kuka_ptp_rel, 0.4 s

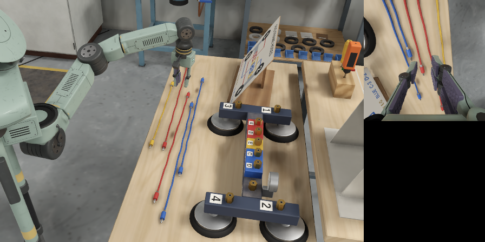R joints -49 110 86 63 77 103 123, 818 183 122, 0 7 -100, -66 75 5, 28. Torso joints 539. Base. Camera 208 -1067 1023, 34 70 -62, 90 -43 1

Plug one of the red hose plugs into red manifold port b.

PTP_REL {A1 6.08, A2 -3.41, A3 4.30, A4 -11.57, A5 3.87, A6 -2.95, A7 -2.63}
